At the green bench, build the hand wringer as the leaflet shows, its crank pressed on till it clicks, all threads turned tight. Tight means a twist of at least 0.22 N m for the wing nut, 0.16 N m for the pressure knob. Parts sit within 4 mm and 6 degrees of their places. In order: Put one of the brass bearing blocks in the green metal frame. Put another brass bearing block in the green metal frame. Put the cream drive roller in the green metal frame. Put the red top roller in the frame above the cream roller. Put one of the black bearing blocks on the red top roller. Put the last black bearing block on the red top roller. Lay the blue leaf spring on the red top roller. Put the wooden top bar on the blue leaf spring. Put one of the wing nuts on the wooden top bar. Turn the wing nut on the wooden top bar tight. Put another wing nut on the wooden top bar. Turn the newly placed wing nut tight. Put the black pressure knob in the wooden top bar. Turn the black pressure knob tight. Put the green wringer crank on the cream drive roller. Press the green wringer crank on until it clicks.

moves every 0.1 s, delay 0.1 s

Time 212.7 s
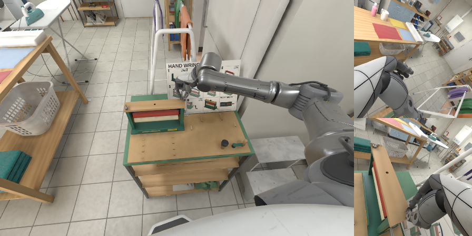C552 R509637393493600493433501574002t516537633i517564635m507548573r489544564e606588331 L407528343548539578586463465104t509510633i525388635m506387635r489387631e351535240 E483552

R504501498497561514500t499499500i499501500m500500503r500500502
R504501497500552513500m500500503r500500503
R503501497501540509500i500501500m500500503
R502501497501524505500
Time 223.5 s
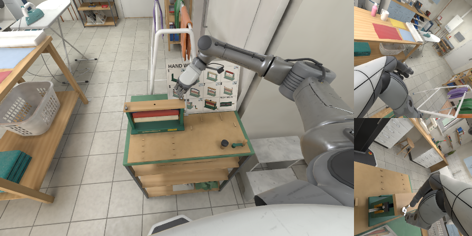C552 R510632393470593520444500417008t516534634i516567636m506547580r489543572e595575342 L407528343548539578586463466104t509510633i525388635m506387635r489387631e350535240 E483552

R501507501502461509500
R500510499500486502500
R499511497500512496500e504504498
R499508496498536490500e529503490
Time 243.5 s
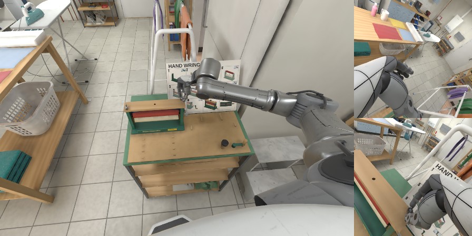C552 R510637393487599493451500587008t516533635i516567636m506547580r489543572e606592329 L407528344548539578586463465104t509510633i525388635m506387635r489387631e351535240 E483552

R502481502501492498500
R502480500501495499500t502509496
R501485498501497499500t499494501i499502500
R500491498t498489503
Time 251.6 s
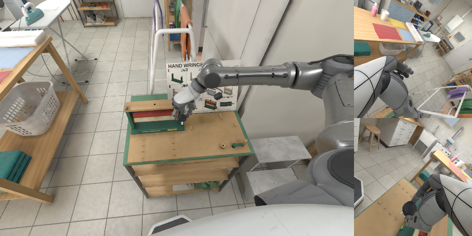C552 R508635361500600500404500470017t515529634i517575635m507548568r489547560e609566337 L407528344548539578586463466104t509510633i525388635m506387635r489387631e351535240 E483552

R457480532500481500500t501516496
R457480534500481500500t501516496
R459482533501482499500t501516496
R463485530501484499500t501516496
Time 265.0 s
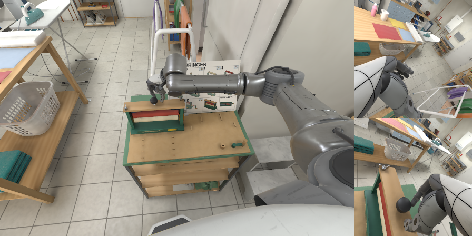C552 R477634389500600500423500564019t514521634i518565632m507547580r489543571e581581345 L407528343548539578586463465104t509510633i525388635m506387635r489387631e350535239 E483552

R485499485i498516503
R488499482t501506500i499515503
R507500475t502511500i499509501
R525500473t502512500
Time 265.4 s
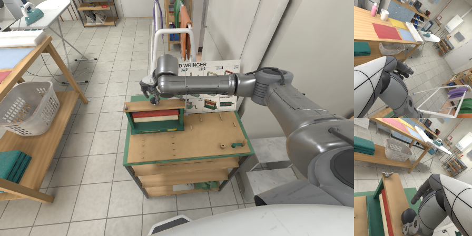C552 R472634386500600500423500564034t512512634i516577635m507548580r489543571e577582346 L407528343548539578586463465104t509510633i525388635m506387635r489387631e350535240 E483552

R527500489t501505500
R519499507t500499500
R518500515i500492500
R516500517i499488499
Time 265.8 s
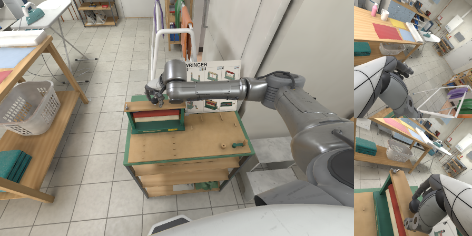C552 R480634382500600500423500564031t514522634i517591636m507548580r489543571e587583343 L407528343548539578586463465104t509510633i525388635m506387635r489387631e351535240 E483552

R497501523i500484499
R477500525i500485499e466495512
R473498510i500496500
R482498492i500503500
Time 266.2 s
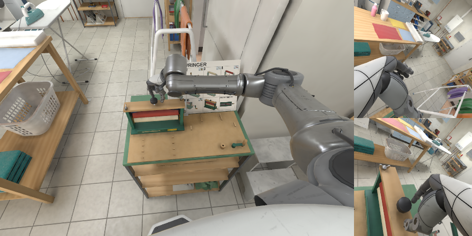C552 R476635390500600499423500564024t514521634i516576635m507547580r489543571e578581346 L407528343548539578586463466104t509510633i525388635m506387635r489387631e350535240 E483552

R486499484
R488498481t501506500
R506498475t502511500i500502501
R525500473t502512499
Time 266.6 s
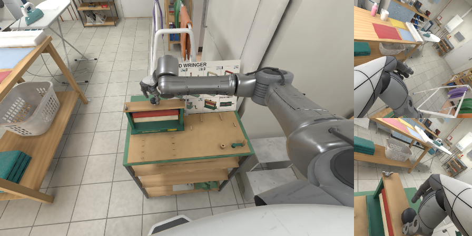C552 R472634384500600500423500564032t513515635i516580635m507547580r489543571e579583345 L407528343548539578586463465104t509510633i525388635m506387635r489387631e350535240 E483552

R527500489t501505499
R519500507t500499500
R518500516i499492499
R516500517i498488498
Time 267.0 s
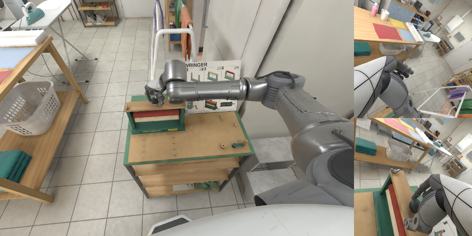C552 R479634381500600500423500564029t514523634i518590636m507547580r489543571e586583343 L407528343548539578586463465104t509510633i525388635m506387635r489387631e351535240 E483552

R497501523i499484498
R476500525i500485498
R474498509i500496500
R482498491i500503501e486501503
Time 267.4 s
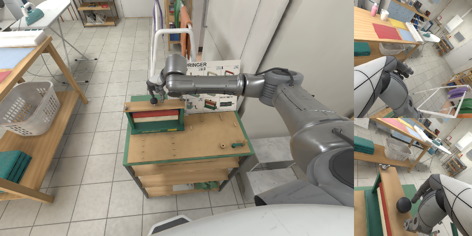C552 R477635390500600499423500564025t514521634i516577634m507547580r489543571e581582345 L407528343548539578586463465104t509510633i525388635m506387635r489387631e350535240 E483552

R486499483i500505501e490503501
R488498482e491505500
R507499476t502510499e510505496
R525500474t502512499
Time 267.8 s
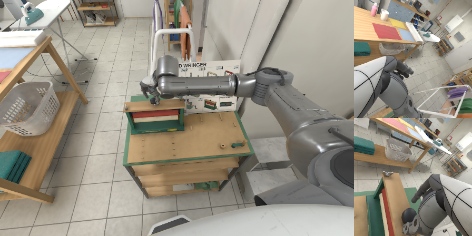C552 R472635385500600500423500564035t512513635i516580635m507547580r489543571e577583346 L407528343548539578586463465104t509510633i525388635m506387635r489387631e350535239 E483552

R527500489t501505499
R518499507t500499500
R518500515i500491500
R516500517i499488499
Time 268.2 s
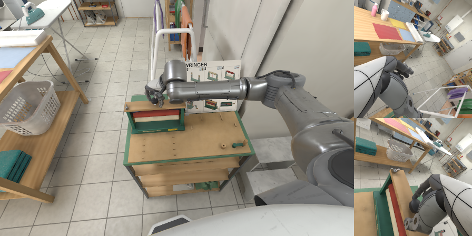C552 R480635382500600500423500564030t514522634i517590636m507547580r489543571e587582343 L407528343548539578586463465104t509510633i525388635m506387635r489387631e351535240 E483552

R497500522i500485499
R477499525i500485499
R474498510i500496500
R482499492i500503500
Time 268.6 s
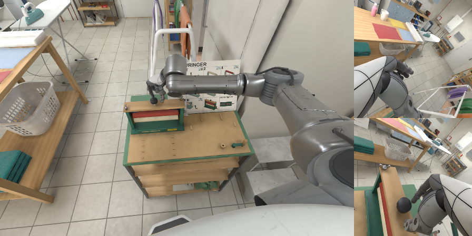C552 R477635390500600499423500564025t514521634i516577635m507547580r489543571e581581345 L407528343548539578586463465104t509510633i525388635m506387635r489387631e350535240 E483552

R485499484
R484499485t501506500i500504500
R488498491t502511500
Rt503514500
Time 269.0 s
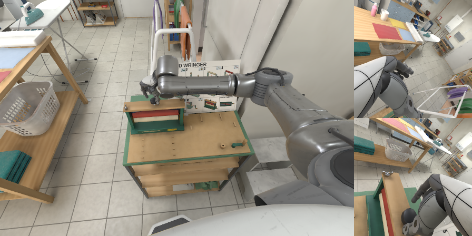C552 R471635386500600500423501564037t512511634i516580635m507547580r489543571e576583346 L407528343548539578586463465104t509510633i525388635m506387635r489387631e350535240 E483552

R497499500t503516499
Rt503517499
Rt503519498
Rt504520498
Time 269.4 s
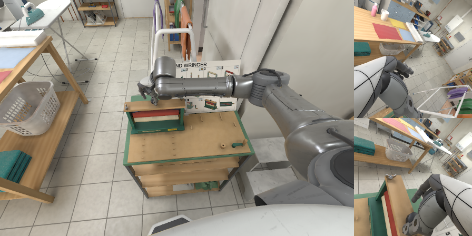C552 R470635385501600500424501564036t512512635i516581635m507547580r489543571e576584346 L407528344548539578586463465104t509510633i525388635m506387635r489387631e351535240 E483552

Rt504521497
R502498501t504521497
R517499489t504522497e518498496
R531499479t504521497e533498492
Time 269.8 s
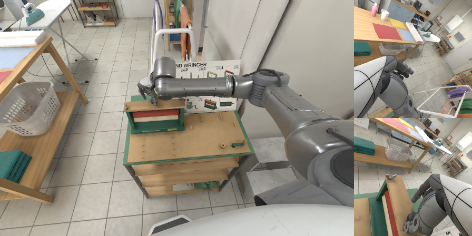C551 R470635385500600499424501565031t513516634i516581635m507547580r489543571e576584346 L407528344548539578586463465104t509510633i525388635m506387635r489387631e351535241 E483552

R529498488
R520499505t499494501
R517499514t498487503i499492500
R517500516t497486502i498488499
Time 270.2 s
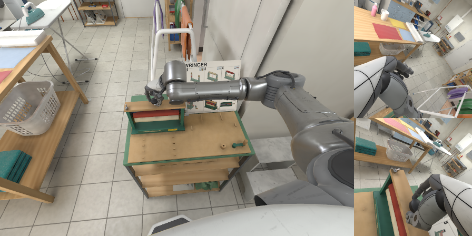C552 R480635382500600500423500564021t516533632i518591636m507547580r489543571e587582343 L407528343548539578586463465104t509510633i525388635m506387635r489387631e351535240 E483552

R499500522i499484499
R478500526i500484499
R474498512i501495500
R482498493i500502500m500500501
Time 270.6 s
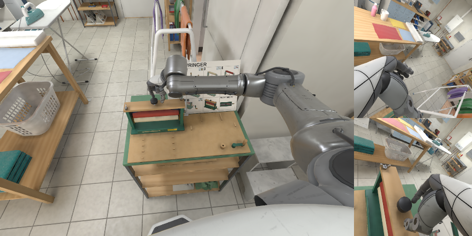C552 R478635389500600499423500564024t514522634i516577635m507547580r489543571e581581345 L407528343548539578586463465104t509510633i525388635m506387635r489387631e350535240 E483552

R486498484i500505500
R486498482t501505500
R504499476t502510500
R524500472t502512500
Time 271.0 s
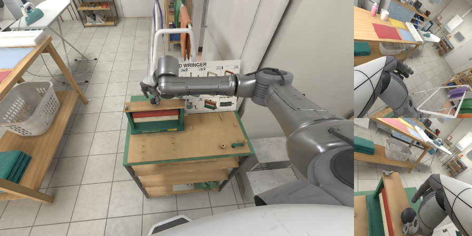C552 R472635386500600500423500564035t512512634i516580635m507547580r489543571e577583346 L407528343548539578586463465104t509510633i525388635m506387635r489387631e350535239 E483552

R528500487t501506500e527498493
R519499506t500500499e513492499
R518500515t500498500i500492500
R518500517i499488500
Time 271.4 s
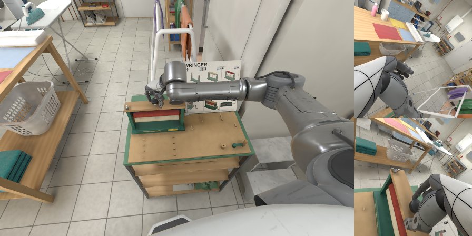C552 R479635381500600500423500564029t514523634i517590635m507547581r489543571e586583343 L407528343548539578586463465104t509510633i525388635m506387635r489387631e351535240 E483552

R499500522i499485499
R477500526i500484499
R473498511i500496500
R481498493i500502501
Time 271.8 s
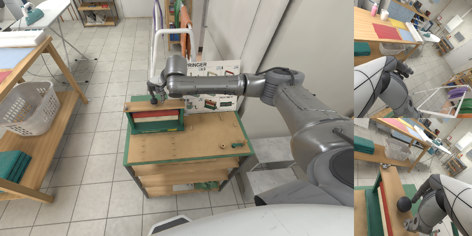C552 R476636390500600499423500564024t514521634i516576635m507547580r489543571e578581346 L407528343548539578586463466104t509510633i525388635m506387635r489387631e350535240 E483552

R486499484i500504501
R487499482i500503500
R504498476t502510499
R524499472t502512499
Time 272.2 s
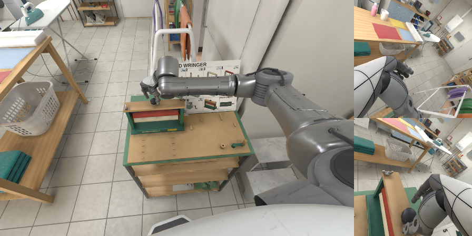C552 R472636386500600500423500564035t512512635i516579636m507547581r489543571e577583345 L407528343548539578586463465104t509510633i525388635m506387635r489387631e350535239 E483552

R527500487t501506500
R519500506t500500501
R518501515t500498500e508490501
R518501516i499489499
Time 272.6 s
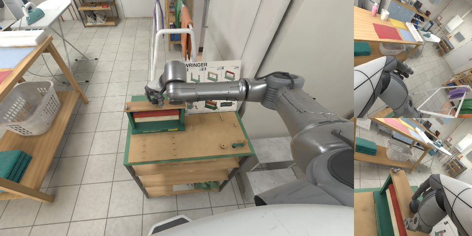C552 R480635382500600500423500564030t514523634i517590636m507547581r489543571e587583343 L407528343548539578586463465104t509510633i525388635m506387635r489387631e351535240 E483552

R500500522i499485499
R478499526t500499500i501485499
R473498512i500495499
R481499493i500502500
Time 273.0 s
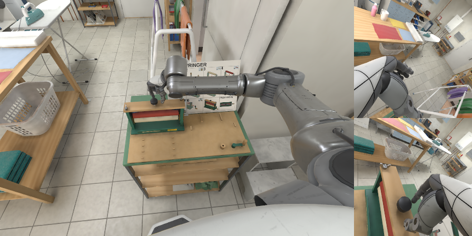C552 R476636390500600499423500564025t514521634i516576635m507547581r489543571e579581346 L407528343548539578586463466104t509510633i525388635m506387635r489387631e350535239 E483552

R485499484i500504501
R486498484t501506500i500504501
R501498489t502511499
R517499494t502513499
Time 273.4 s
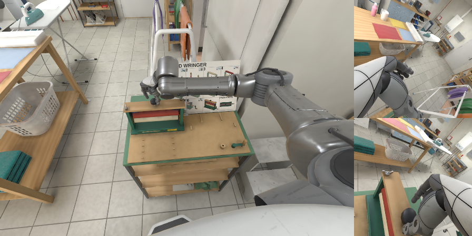C552 R472636386500600500423501564036t512511634i516580636m507547581r489543571e577583346 L407528343548539578586463465104t509510633i525388635m506387635r489387631e350535239 E483552

R519499499t502512499
R510499500t501505500
Rt500499501
Rt499496501
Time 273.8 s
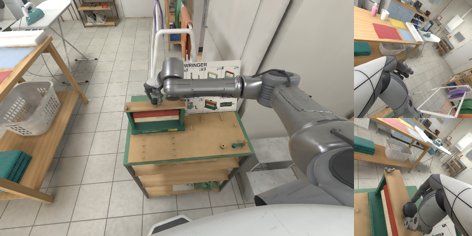C552 R477636385500600500423500564023t514525634i516581636m507547581r489543571e582583344 L407529343548539578586463465104t509510633i525388635m506387635r489387631e351535240 E483552

hold
hold
Rt501505500i500496500
R501499499t501507500i500492500
R501499499500504500500i500494500
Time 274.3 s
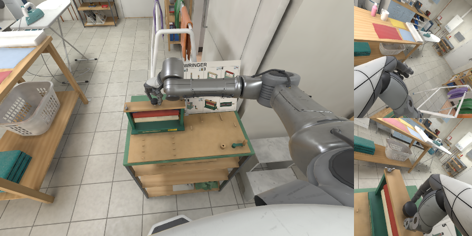C552 R477636385500600500423500564023t514524635i516579636m507547581r489543571e582583344 L407529343548539578586463465104t509510633i525388635m506387635r489387631e351535240 E483552

R501499499500509500500t501505500i500497500
R501499498500511500500t501509498i501490498m500500499
R501499498500511500500t503527491i504472491m500500497r500501498
R500499499500511500500t505541482i507458481m500500496r500500497
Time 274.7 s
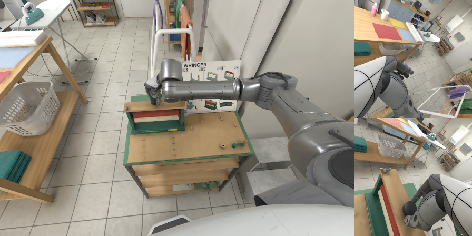C552 R477636385500600500431500573017t515528635i516576636m507547580r489543571e581585344 L407529343548539578586463465104t509510633i525388635m506387635r489387631e351535239 E483552

R500499499500511500500t505540482i507458481r500500497e492504501
R500499498501511500500t504539483i506460482m500500497r500500497
R500499498501511500500t504538484i506462483m500500497r500500497
R500499499500511500500t504535486i506464485m500500497r500500497
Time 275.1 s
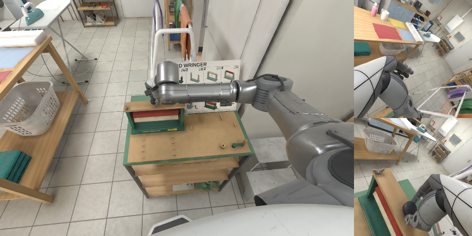C552 R477635385500600500444500583015t515530634i517574635m507548576r489544567e579587343 L407528343548539578586463465104t509510633i525388635m506387635r489387631e351535240 E483552

R500499499500511500500t503533488i504466487m500500497r500501497
R500499499500511500500t503530489i504469489m500500497r500501497
R500499499500512500500t503528490i503471490m500500497r500501497
R499499498500511500500t503527490m500500497
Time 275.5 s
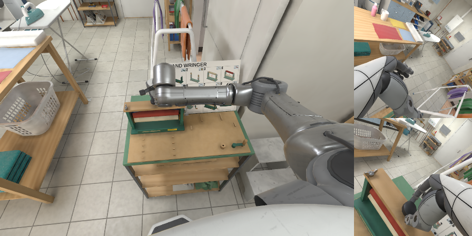C552 R477635385500600500457500590015t515529634i518574636m507548572r489545563e576589343 L407528343548539578586463465104t509510633i525388635m506387635r489387631e351535240 E483552

R500499499500511500500t503527491i503472491m500500497r500501498
R500499499500511500500t503527491i503474491m500501498
R500499498501512500500t503527491i503474491m500501498r500502499
R500499498501512500500t503527491
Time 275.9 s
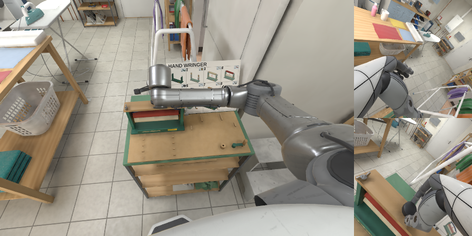C552 R477635385500600500471500596016t515528634i517573635m507548568r489546561e573592342 L407528343548539578586463465104t509510633i525388635m506387635r489387631e351535240 E483552

R499499498500512500500t503526491i503475491e487502501
R499499499500512500500t503527491
R499499499500512500500t503527491
R499499499500512500500t504530490i503473491
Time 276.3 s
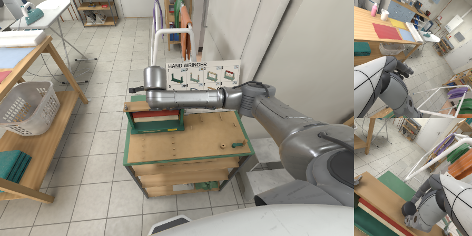C552 R477635385500600500487500599017t515528634i518573635m507549567r489547560e569593342 L407528343548539578586463465104t509510633i525388635m506387635r489387631e351535240 E483552

R499499498500512500500t504532489i503472490
R498499498500512500500t504532489i503471489
R497499499500511500500t504531489i503472490
R496499499500507500500t504530490i503474491
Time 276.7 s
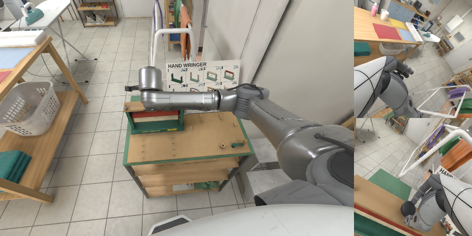C552 R477635385500600500502500600015t515528634i517571635m507549567r489547560e564595342 L407528343548539578586463465104t509510633i525388635m506387635r489387631e350535240 E483552

Rt504528491i504477492
Rt504526492i504479493
Rt503525492i503480493
Rt503524493i503481494
Rt503524493
R499499499500500500500t503524493
